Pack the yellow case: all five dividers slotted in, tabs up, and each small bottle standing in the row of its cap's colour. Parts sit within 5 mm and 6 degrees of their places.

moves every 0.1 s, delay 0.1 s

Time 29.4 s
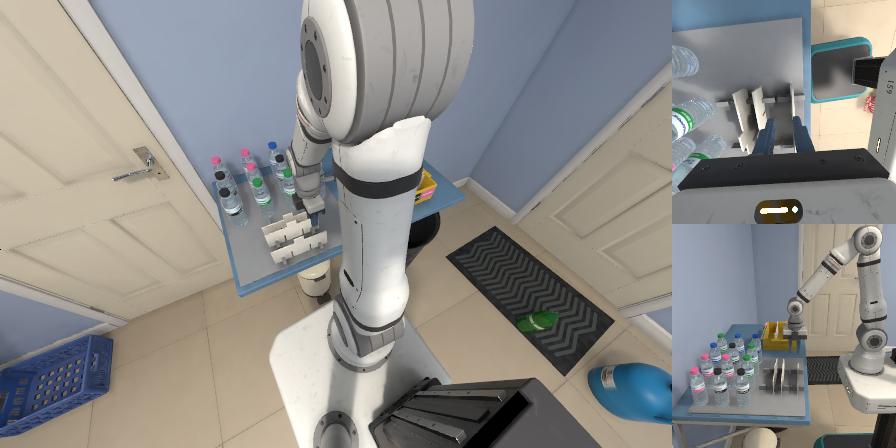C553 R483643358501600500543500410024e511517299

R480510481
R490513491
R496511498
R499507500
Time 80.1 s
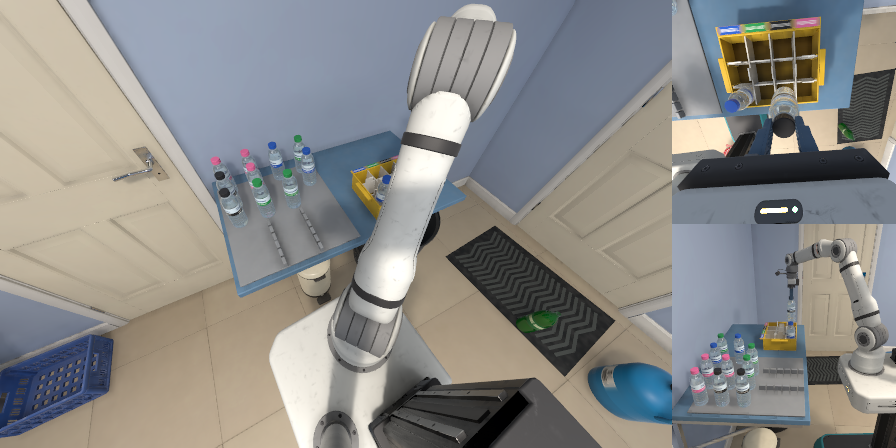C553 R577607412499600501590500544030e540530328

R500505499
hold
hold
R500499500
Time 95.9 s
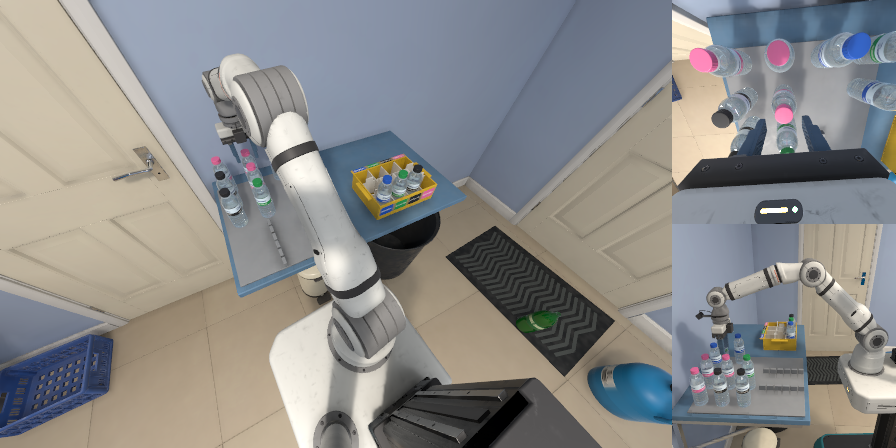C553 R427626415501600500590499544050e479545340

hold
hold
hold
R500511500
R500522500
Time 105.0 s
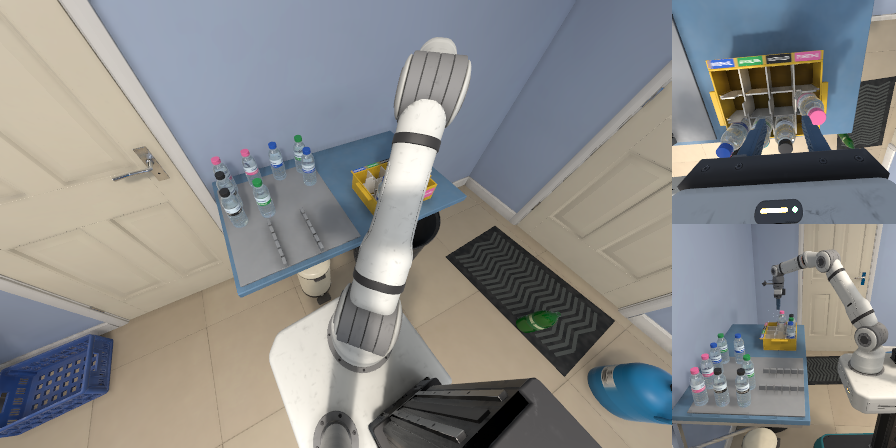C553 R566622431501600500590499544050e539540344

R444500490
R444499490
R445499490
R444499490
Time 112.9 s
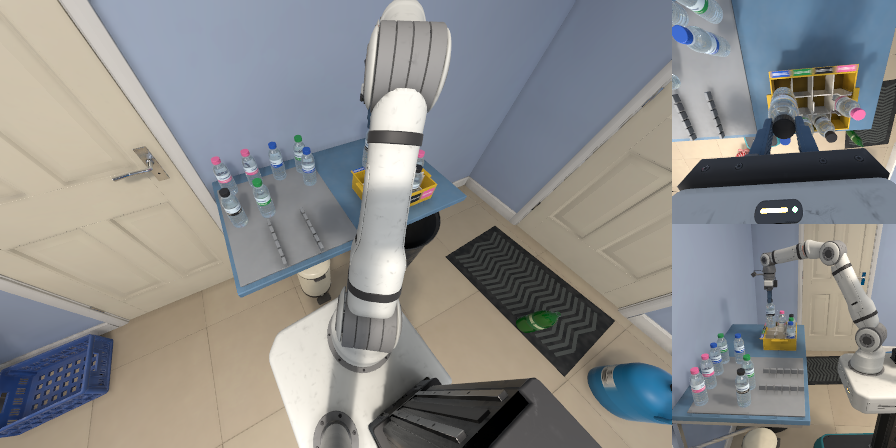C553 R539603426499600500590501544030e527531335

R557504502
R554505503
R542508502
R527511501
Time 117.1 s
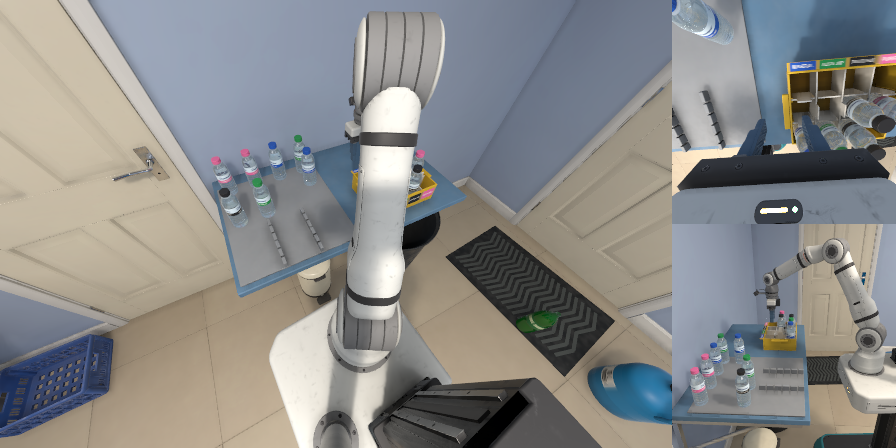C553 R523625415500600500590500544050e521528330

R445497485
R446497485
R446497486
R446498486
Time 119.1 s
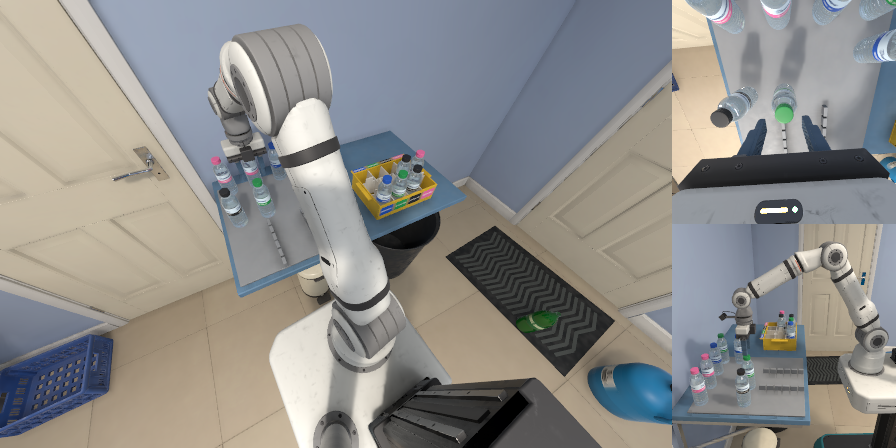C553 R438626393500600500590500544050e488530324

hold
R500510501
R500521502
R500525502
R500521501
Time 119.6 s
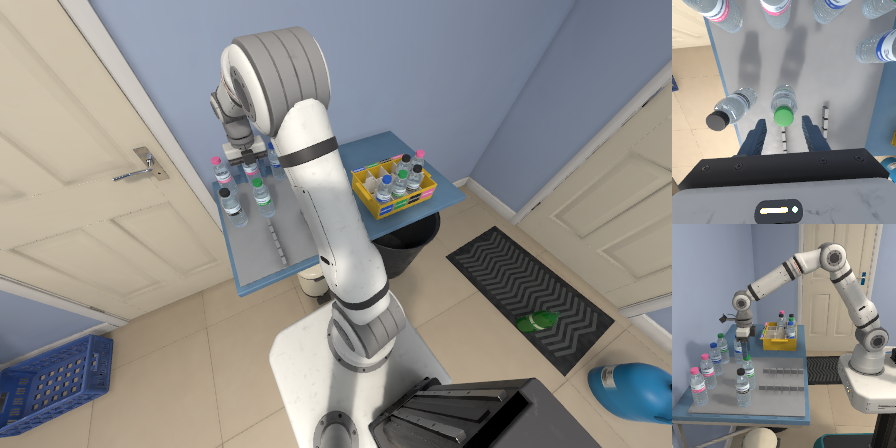C553 R438630394500600500590500544050e487532326

R501512499
hold
R500499500
R500499500500500500468
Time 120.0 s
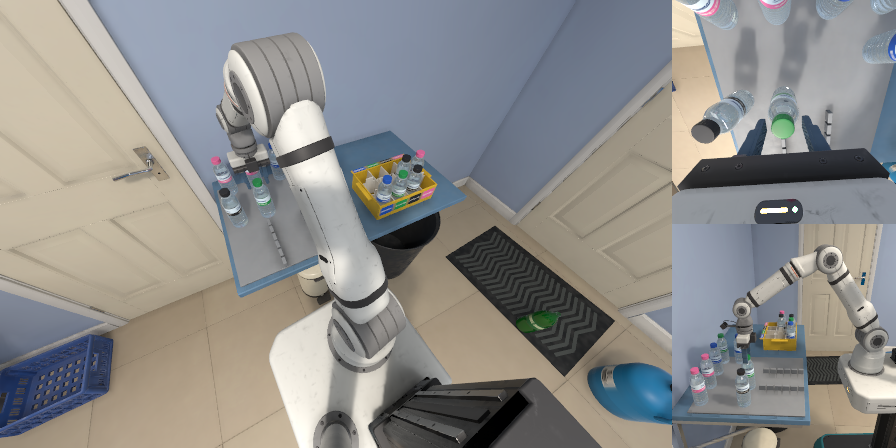C553 R438636394500600499590500544050e486533327

hold
hold
hold
hold
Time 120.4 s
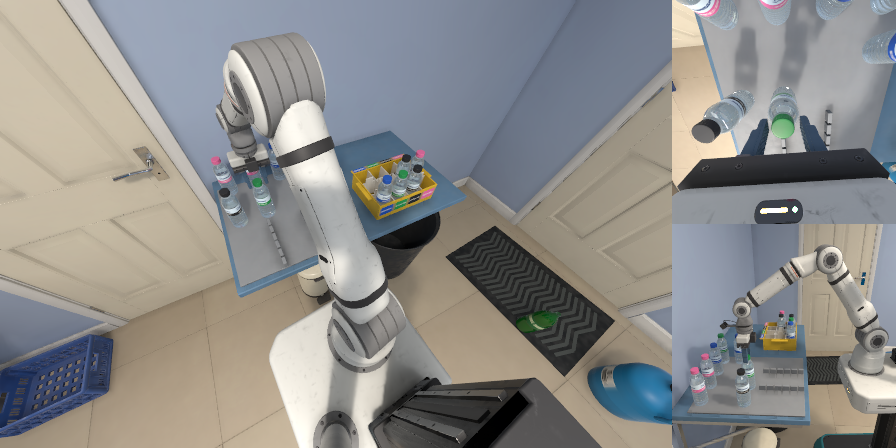C553 R438636394500600499590500544040e486533327

R500500500
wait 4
R500501500
hold
hold
R500488500
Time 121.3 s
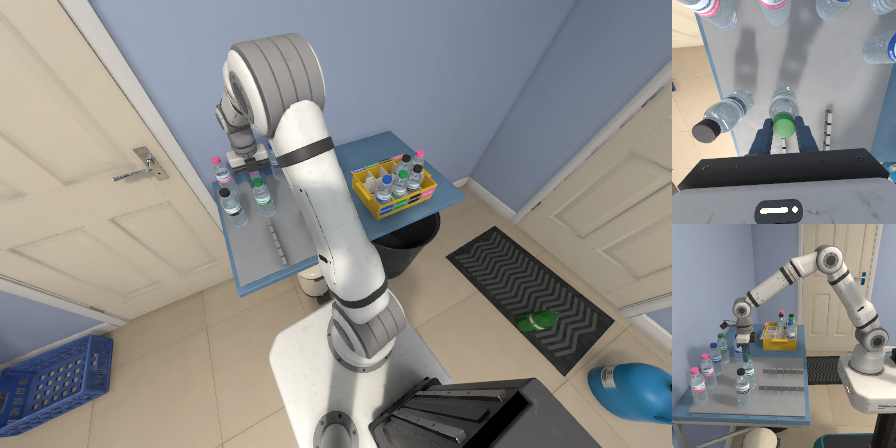C553 R438636394500600500590500544030e486533328

R501475500
R506467502
R515469503
R529476507
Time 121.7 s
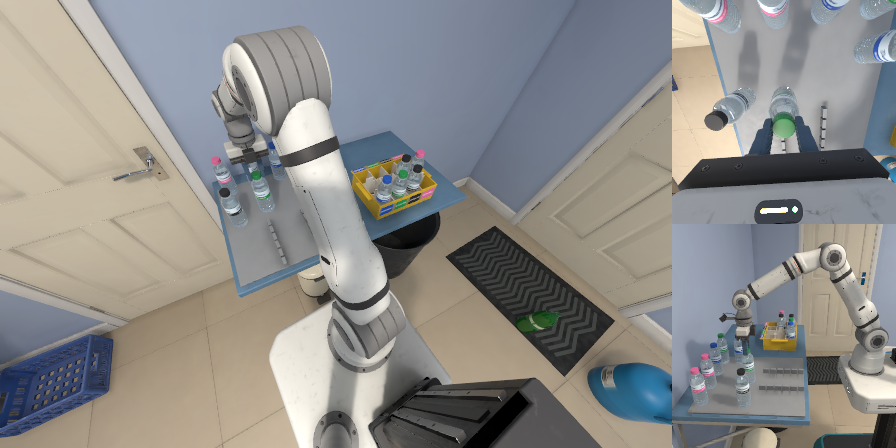C553 R439627394500600499590500544030e488531325

R542484509
R551489511
R553491511
R554491512
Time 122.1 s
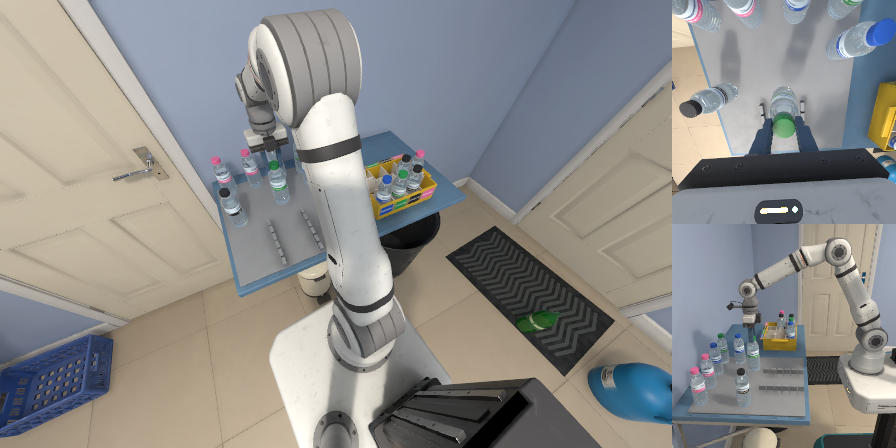C553 R457620398500600499590501544030e497527322

R554491512
R555491512
R554491512
R554490512501500499500
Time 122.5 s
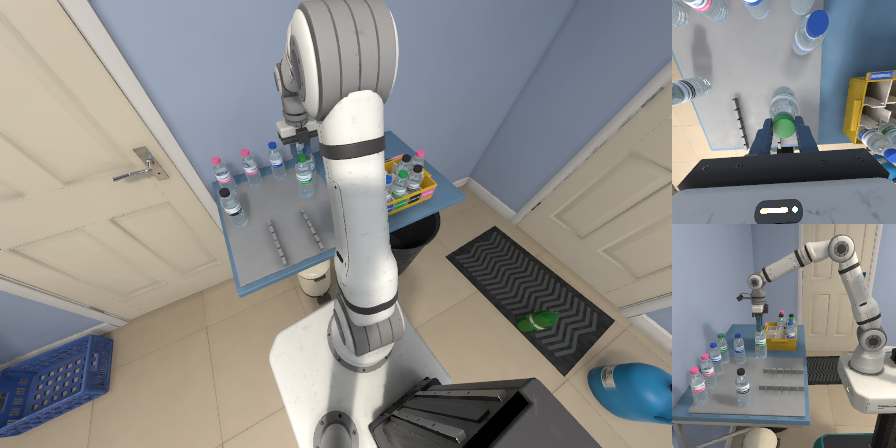C553 R479617403499600499590501544030e506525321

R554490512
R554490512
R554491512
R554491512
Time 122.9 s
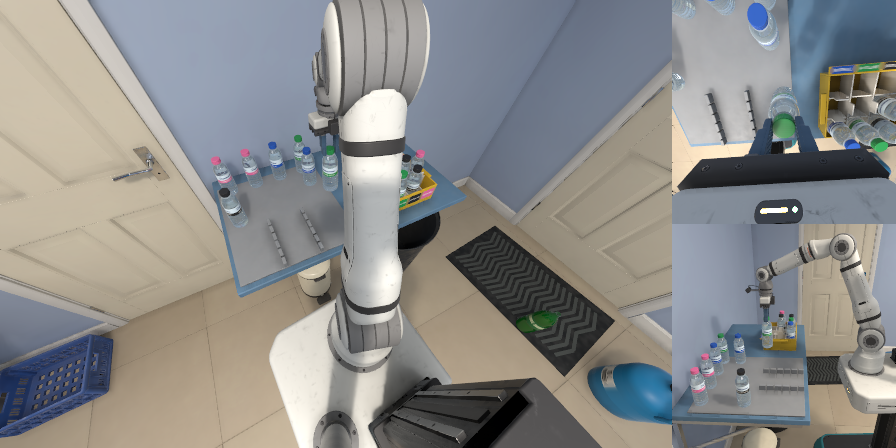C553 R502613408500600500590500544030e513524321

R554491512
R554490512
R554491512
R554491512
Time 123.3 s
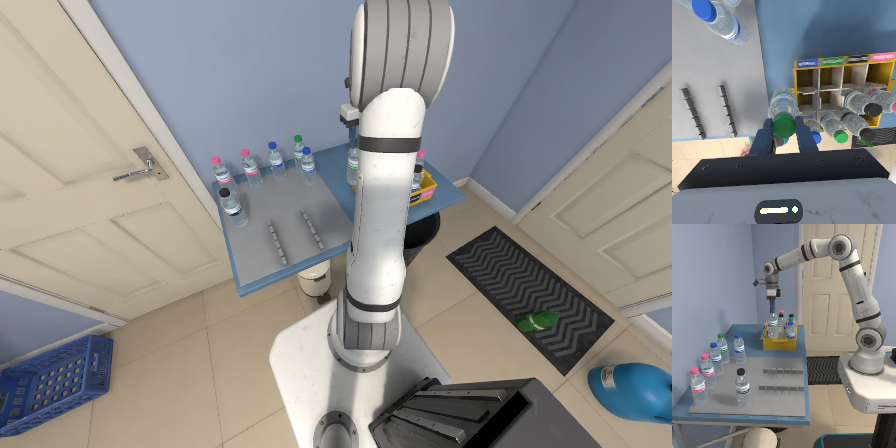C553 R524610413500600500590500544030e520525323

R554491512
R553491512
R549492511
R537499508
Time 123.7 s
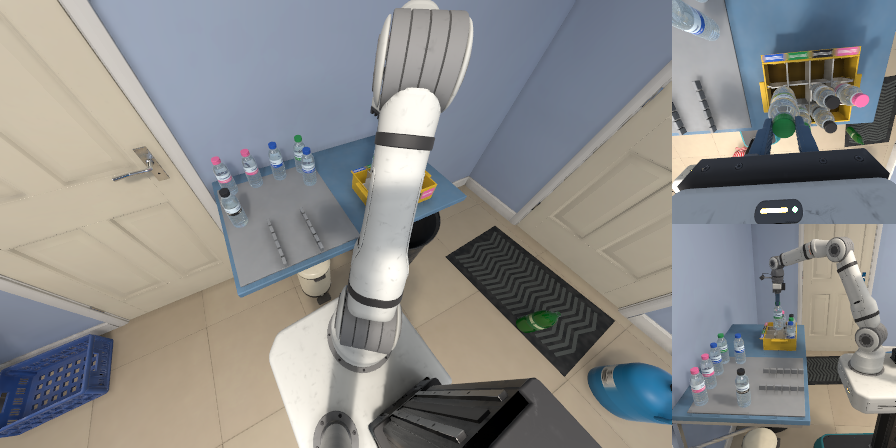C553 R546607418500600500590501544030e528528328

R524506505
R511510503
R503509501
hold
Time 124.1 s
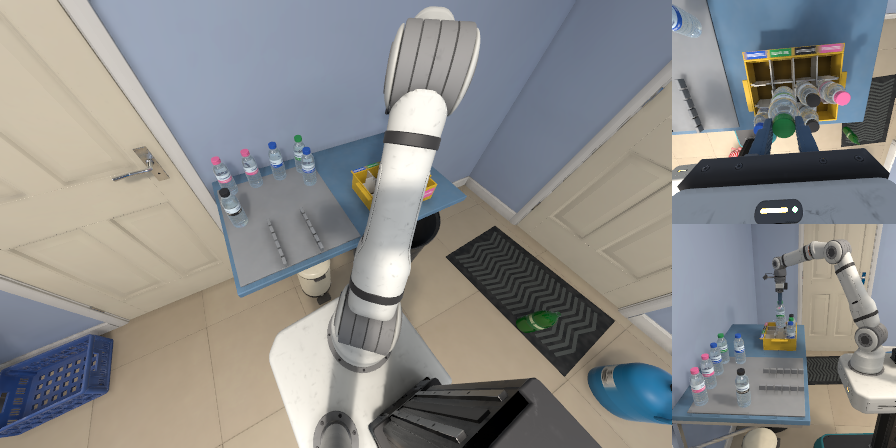C553 R555610420500600500590500544030e533530332

R499501499
hold
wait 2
R501505500
R501512499
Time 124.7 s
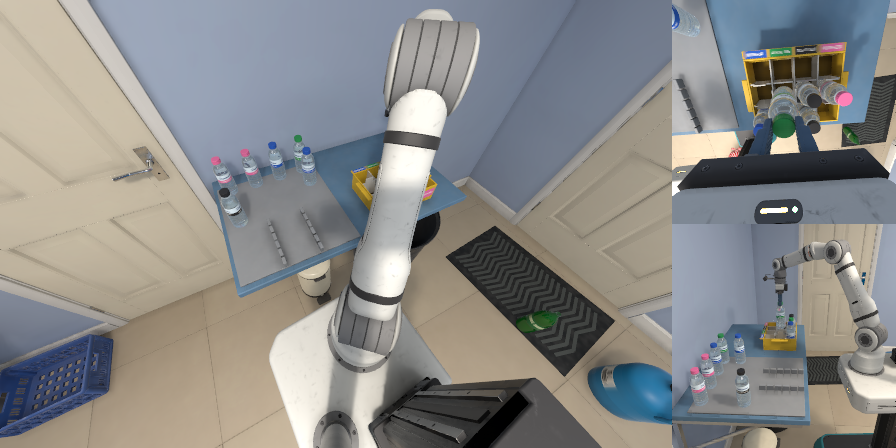C553 R555611420500600500590500544030e533530332

R501518499
R500519499
R500520500
R500521500
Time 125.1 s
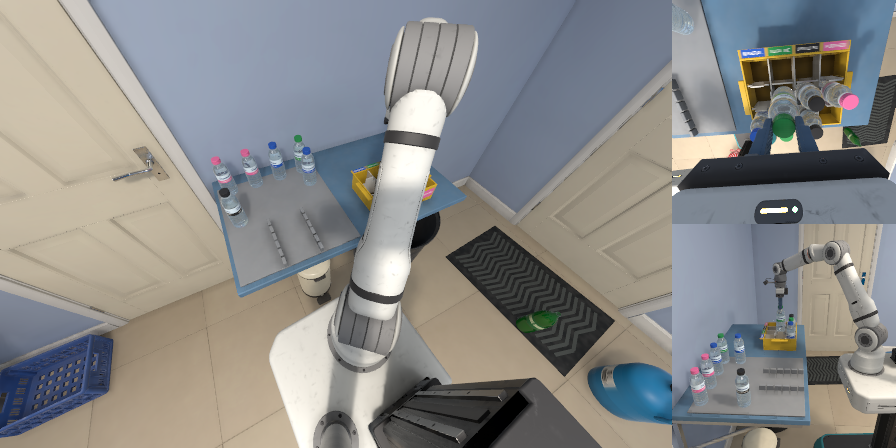C553 R556617420500600500590500544030e533531333

R500526500
R500530499
R500528499
R500522499
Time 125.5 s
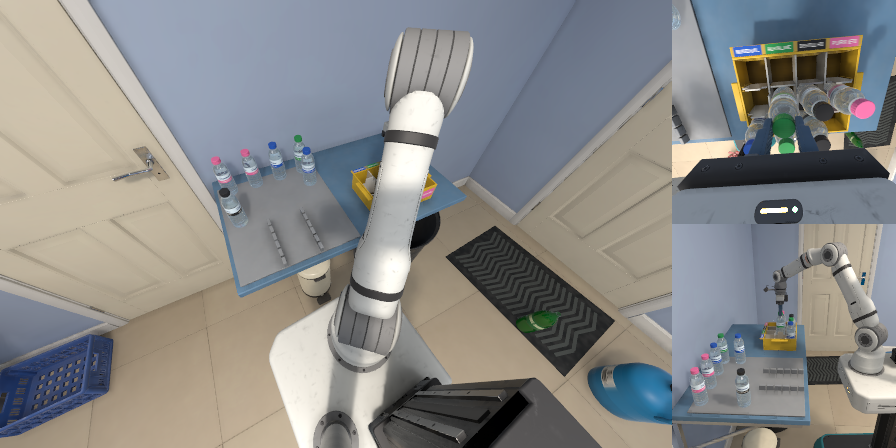C553 R556629420500600500590500544030e534534337

R500515500
R500511500500500500520
R500506500
hold
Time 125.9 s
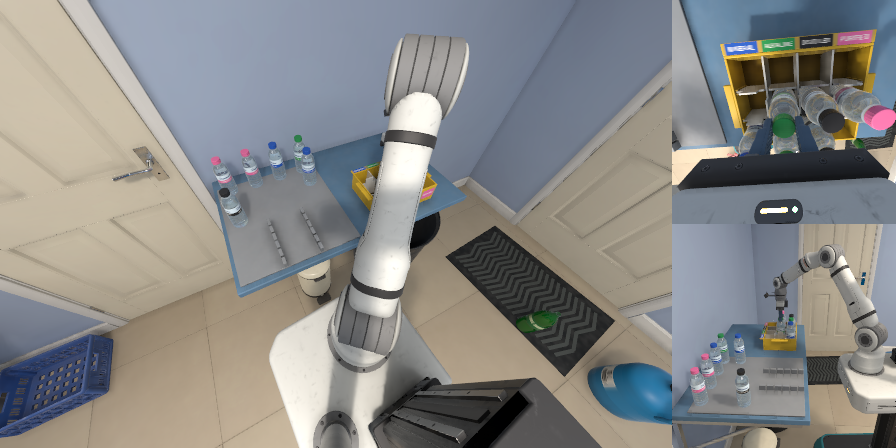C553 R556636420500600500590500544031e535535339

hold
hold
hold
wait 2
R499487500
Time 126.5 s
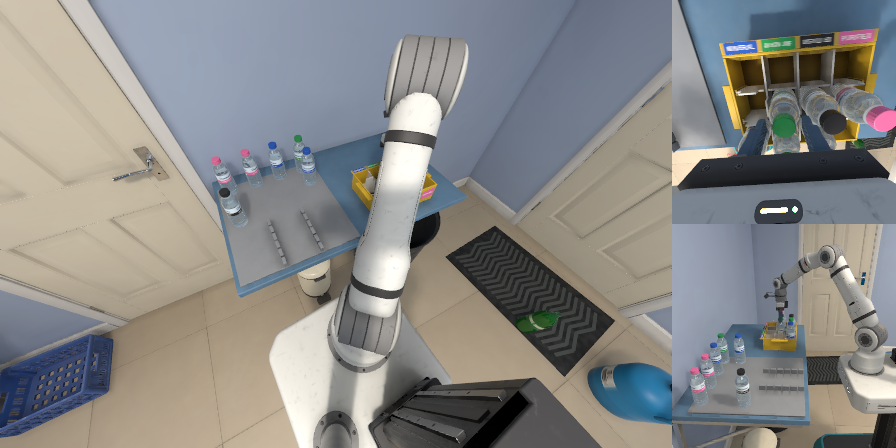C553 R556637420500600500590500544050e535536340

R497475500
R488472502
R478478504
R463487509
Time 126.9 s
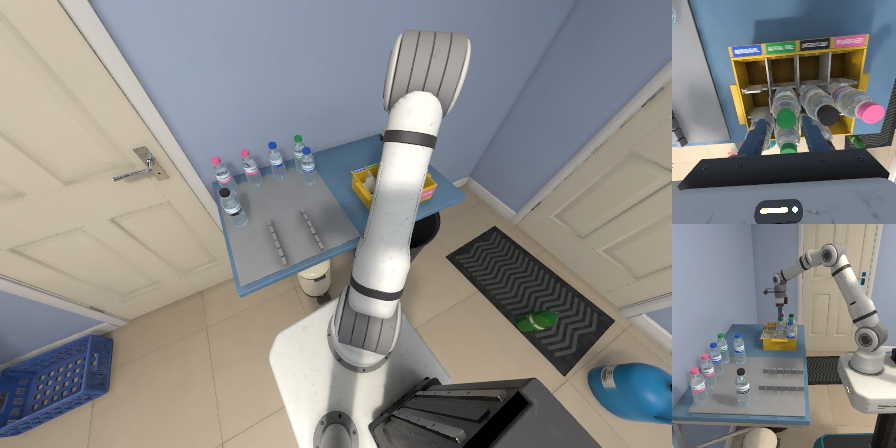C553 R554629421500600500590500544050e533534337

R451493511
R445495512
R444495513
R444496513
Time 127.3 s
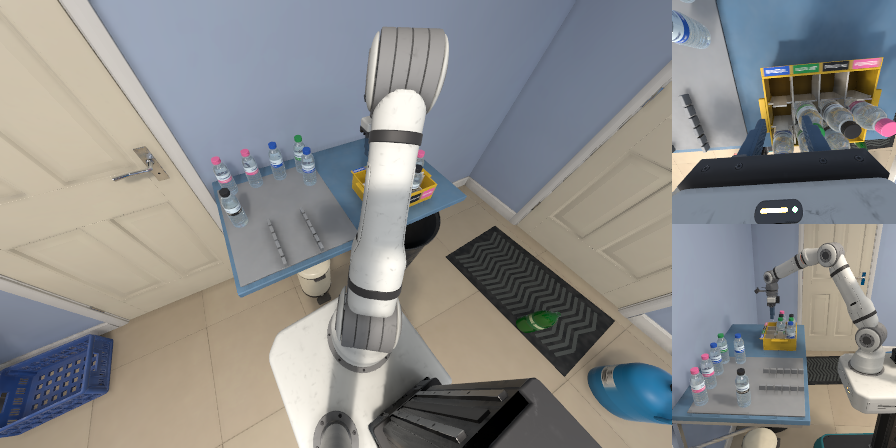C553 R535625425500600500590500544050e526533338

R443497513
R443496513
R444495513
R445495512
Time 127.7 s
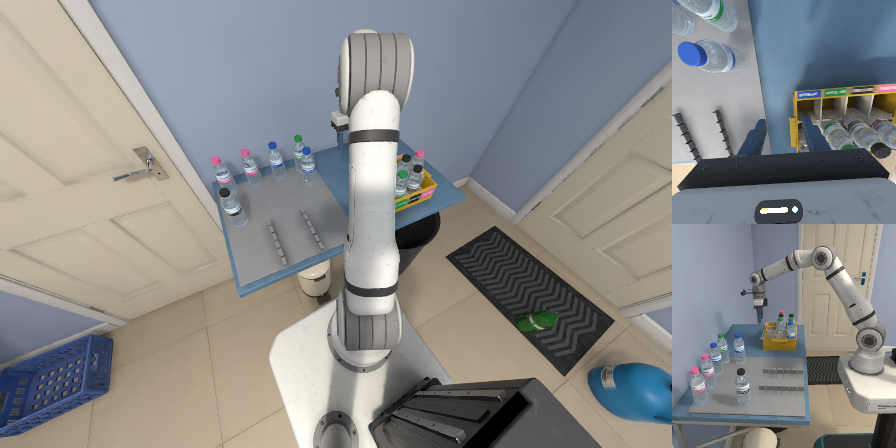C553 R512623430501600500590499544050e517536341

R444496512
R445496512
R448497512
R460502509
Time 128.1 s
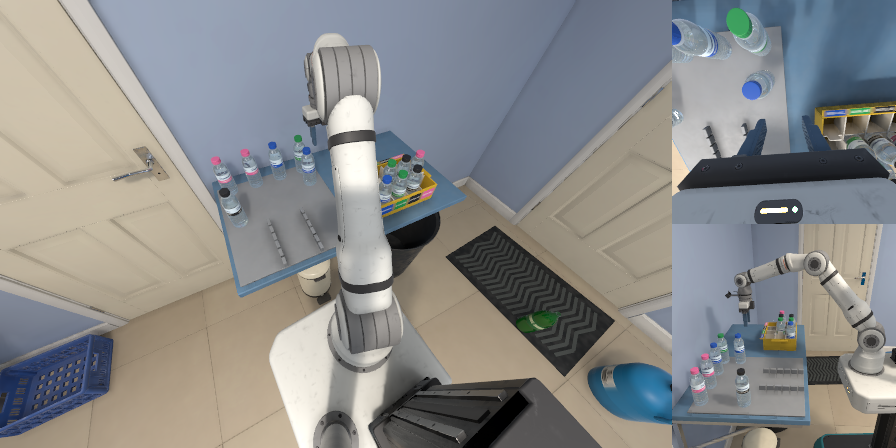C553 R489622435501600500590499544050e507540346

R473508506
R487511503
R496511501
R500507500
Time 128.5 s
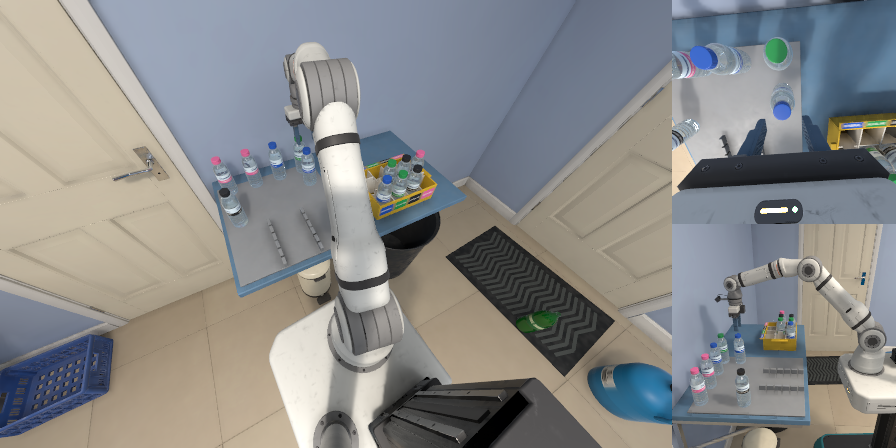C553 R476624438501600500590499544050e501545350

hold
hold
hold
hold
R499510500
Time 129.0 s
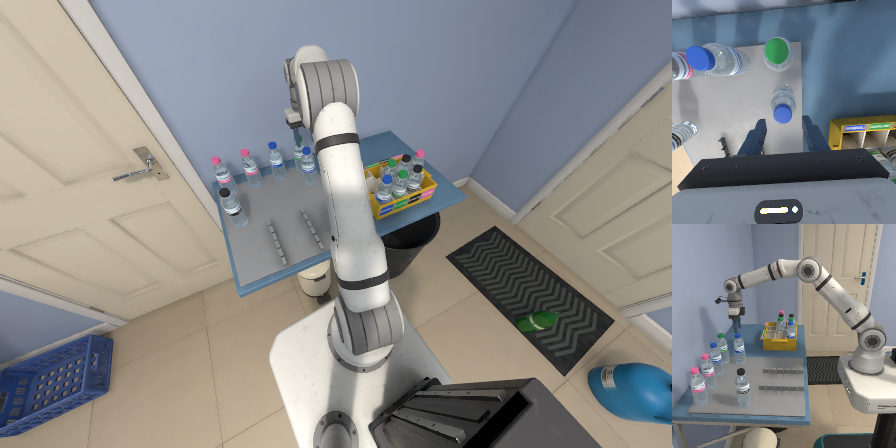C553 R476626438500600500590500544050e501546351

R498521501
R498526501
R499521501
R500511499
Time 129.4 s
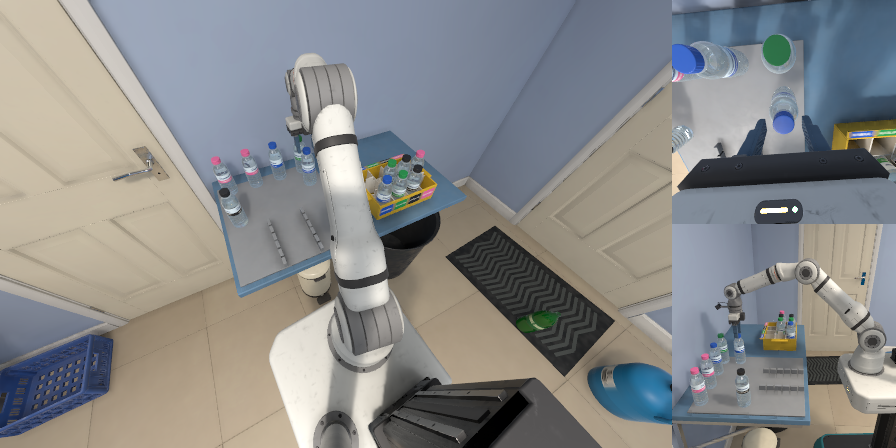C553 R476634439500600500590500544050e500548352

hold
R500500500
R500500500500500500468
hold
hold
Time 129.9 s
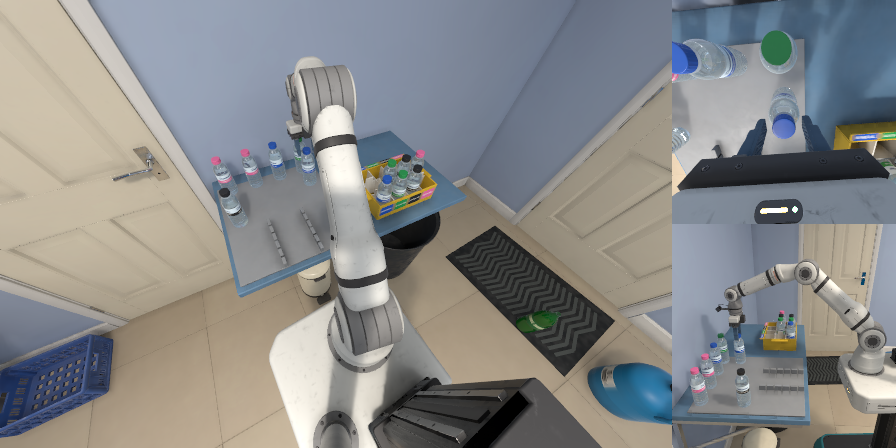C553 R476636438500600500590500544050e500548353

hold
hold
hold
hold
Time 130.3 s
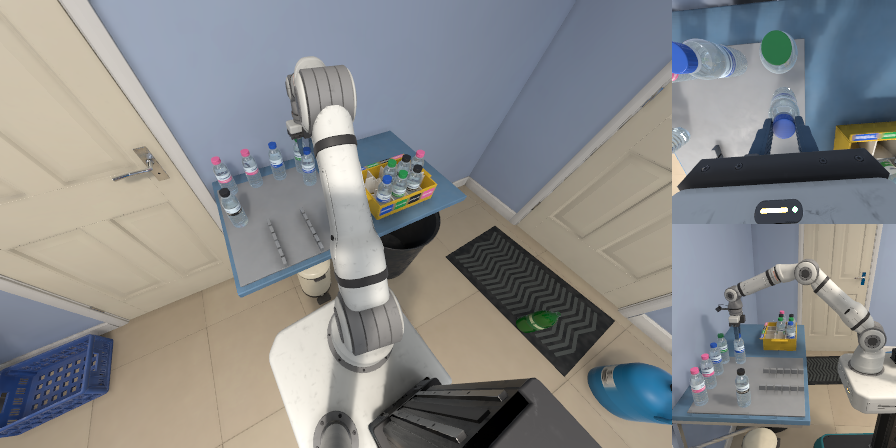C553 R475636438500600500590500544030e500548353

hold
R500487500
R501475500
R506466498
R514466494
R526472490
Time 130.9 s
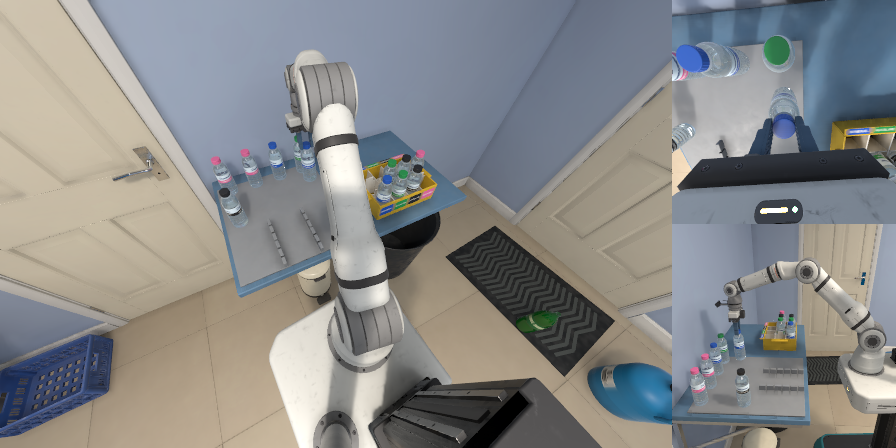C553 R476628438501600500590500544030e501546351

R538480485
R546485481
R549485480
R549485480
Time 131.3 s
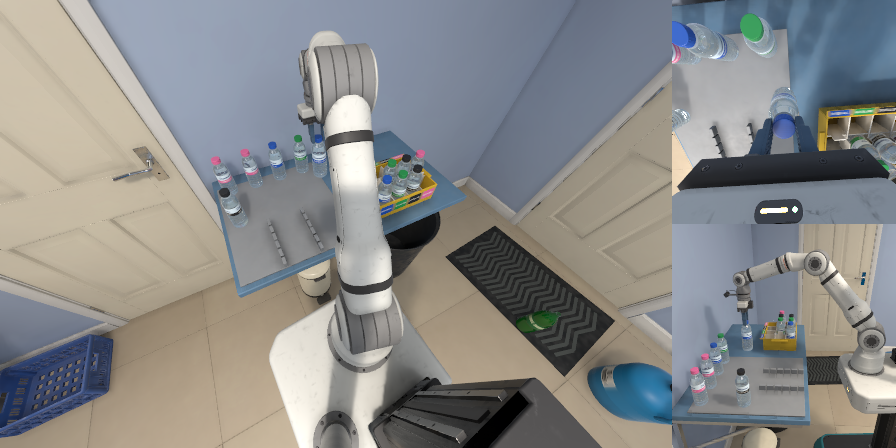C553 R490619433500600500590500544030e508538343

R549485481
R550485481
R550485480
R549486480
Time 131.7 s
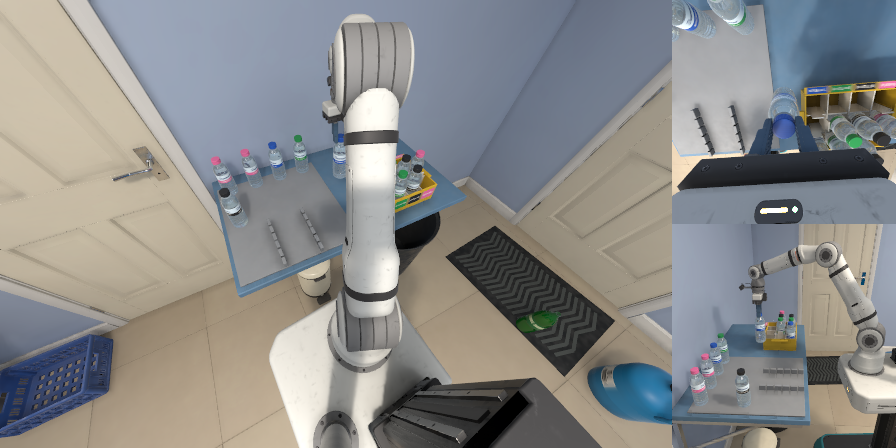C553 R511614425500600500590500544030e516531334

R549486481
R547486482
R544488483
R532496487
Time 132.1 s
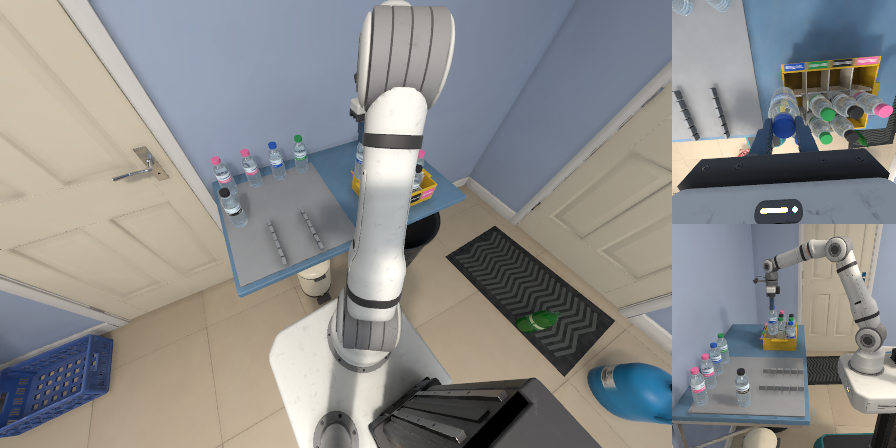C553 R531608417500600500590500544030e523526326

R520504492
R509509497
R503509498
R500505499
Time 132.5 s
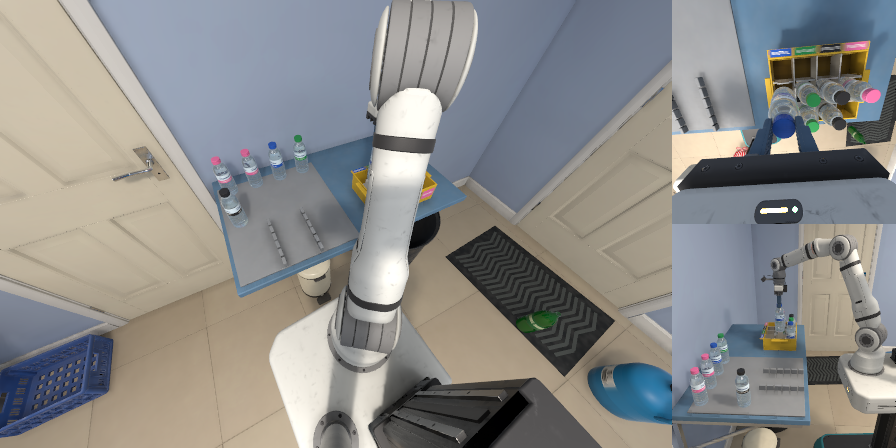C553 R541609413500600500590500544030e527525324

hold
hold
hold
hold
R499506500
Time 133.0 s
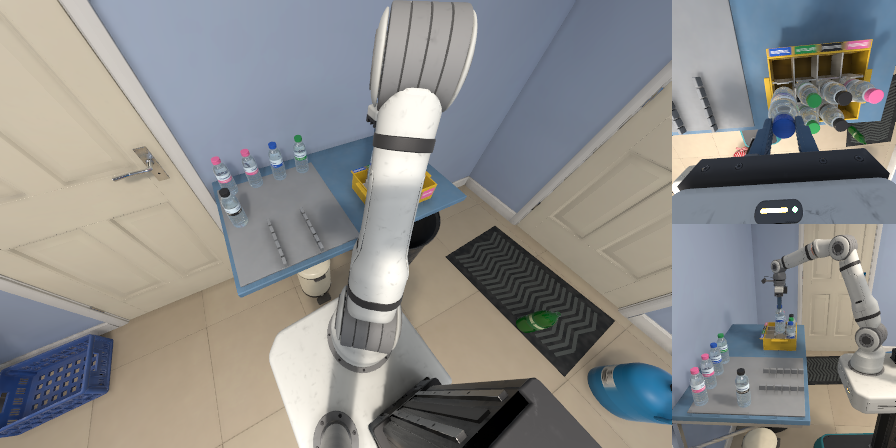C553 R541611413500600500590500544030e527526324

R499513501
R500518501
R500519500
R500519499
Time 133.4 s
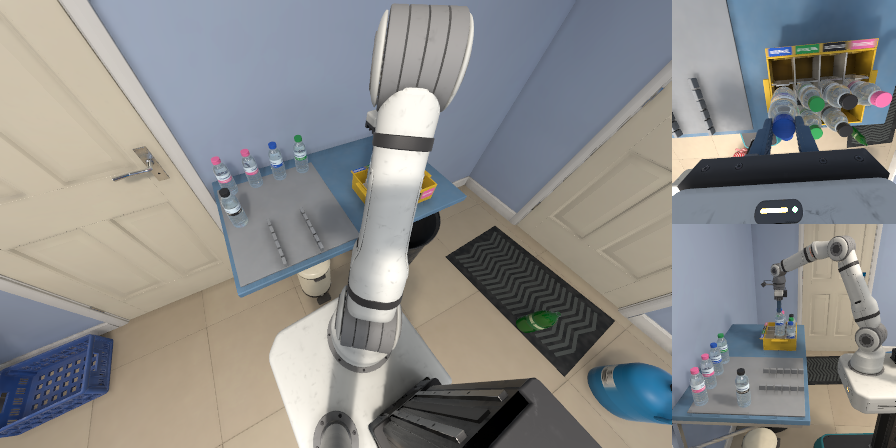C553 R541617413500600500590500544030e527526326

R500521499
R500526500
R500530500
R500528500
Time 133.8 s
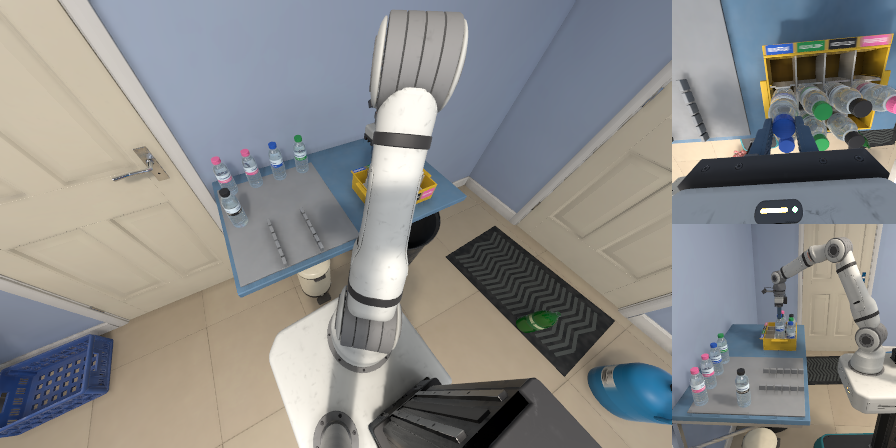C553 R541627413500600500590500544030e527528329

R500522499
R500515499
R500511500500500500520
R500506500
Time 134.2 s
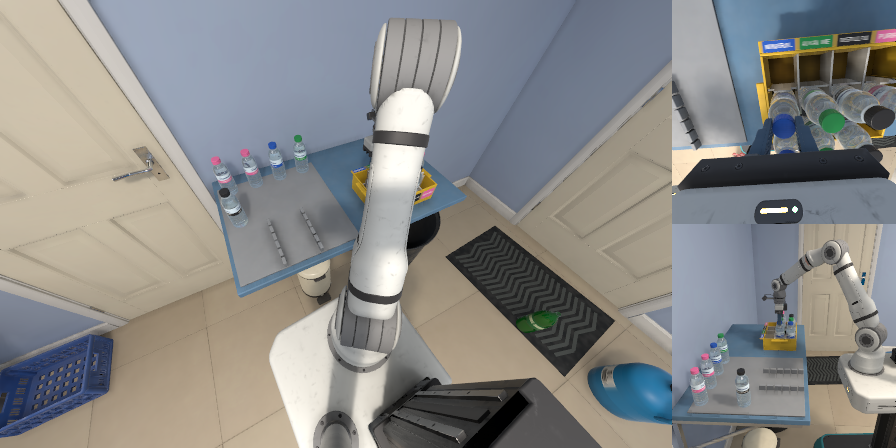C553 R541636413500600500590500544030e528530333

hold
hold
hold
hold
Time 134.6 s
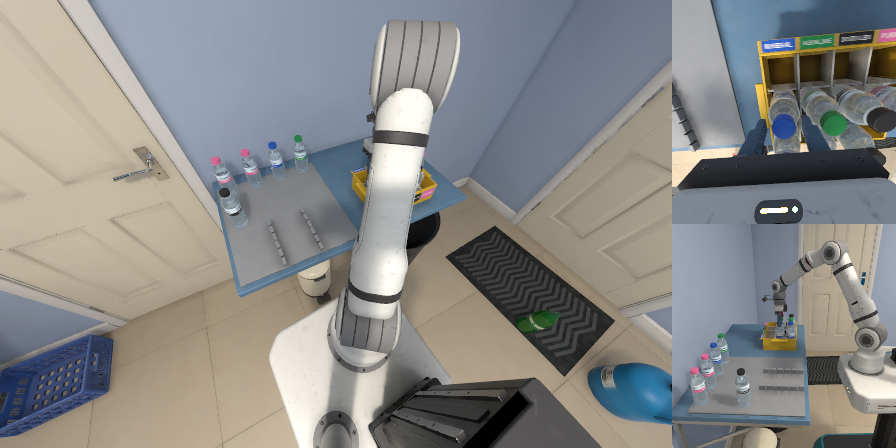C553 R541637413500600500590500544050e528531334

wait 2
R500486500
R498473500501500500500
R490465501
R480467503501500501500
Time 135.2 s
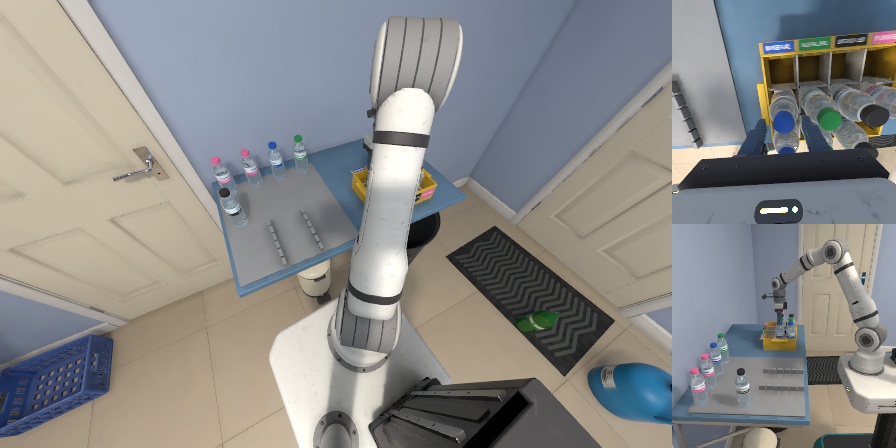C553 R540632413500600500590500544050e528529331

R466477507501500501500
R455488509501500501500
R447496510501500501500
R445499510502500501500
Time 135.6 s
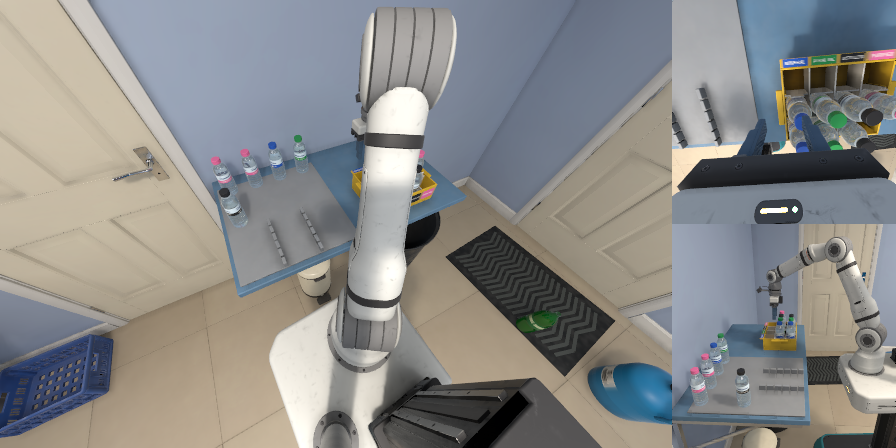C553 R528622416499600502590500544050e522527328

R444499510
R444499510502500501500
R444500510
R444500510502500502500
